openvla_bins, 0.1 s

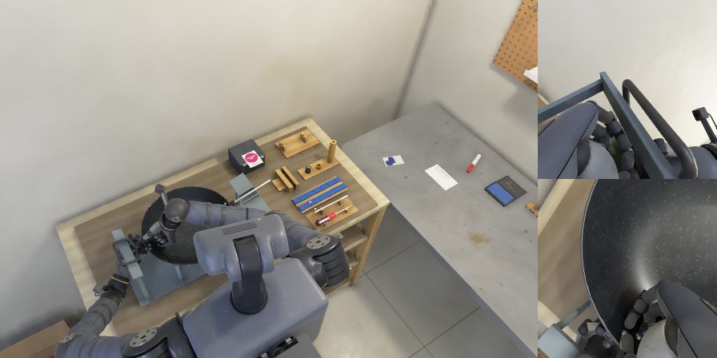R -411 209 1484, -81 56 17, 31 17 94, 1, tips 16 33 106, 19 55 107, 6 44 67, -10 41 60, -21 40 54. L -414 207 1485, 82 -56 2, 52 75 -40, 0, tips 17 -36 105, 19 -55 108, 7 -44 65, -10 -43 57, -22 -41 52. Base. Camera 1478, 2 -62 -78

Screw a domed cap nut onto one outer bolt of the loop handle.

128 128 129 159 107 123 12 128 128 128 128 129 128 128 128 128 128 128 129 128 128 128 128 128 128 128 128 128 0 128 128 128 128 128 128 128 128 128 128 128 128 128 128 128 128 128 128
